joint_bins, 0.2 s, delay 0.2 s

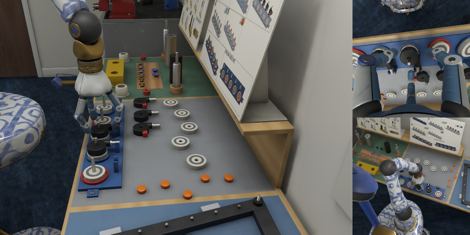R joints -55 27 -58 135 -140 -36 93, 378 22 60, 1 -1 -100, 60 80 0, 65, tips 0 -40 146, 35 21 147, -35 20 146. Torso joints 503. Base. Camera 490 -719 479, 12 86 -49, 99 -13 1

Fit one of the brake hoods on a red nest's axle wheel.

105 126 131 121 122 124 156 118 128 128 128 128 128 128 128 128 128 128 128 128 128
